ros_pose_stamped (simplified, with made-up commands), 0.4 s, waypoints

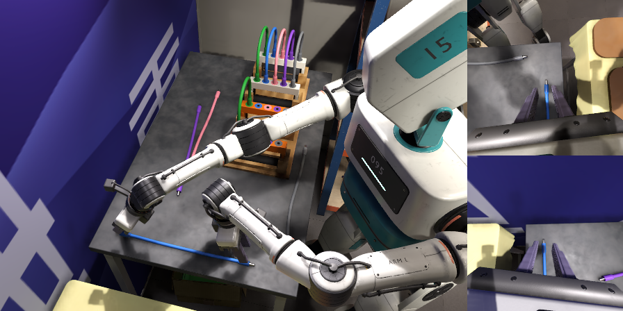R 732 -242 74, 35 -34 -88, -70 -72 0, 36. L 439 -47 72, -21 11 -97, 47 88 0, 36. Base. Camera 644 449 1120, -21 -60 -77, -94 33 0
right_pose: {position: {x: 0.7319, y: -0.2419, z: 0.0740}, orientation: {x: 0.897, y: -0.365, z: 0.232, w: 0.093}}
right_gripper: {position: 0.0363}
left_pose: {position: {x: 0.4389, y: -0.0474, z: 0.0721}, orientation: {x: -0.243, y: -0.963, z: -0.030, w: 0.118}}
left_gripper: {position: 0.0363}
base: {forward: 0.0000, left: 0.0000, turn_left: 0.000}

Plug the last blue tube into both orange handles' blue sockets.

right_pose: {position: {x: 0.7305, y: -0.2401, z: 0.0180}, orientation: {x: 0.911, y: -0.328, z: 0.236, w: 0.083}}
right_gripper: {position: 0.0313}
left_pose: {position: {x: 0.4424, y: -0.0469, z: 0.0160}, orientation: {x: -0.231, y: -0.965, z: -0.028, w: 0.118}}
left_gripper: {position: 0.0333}
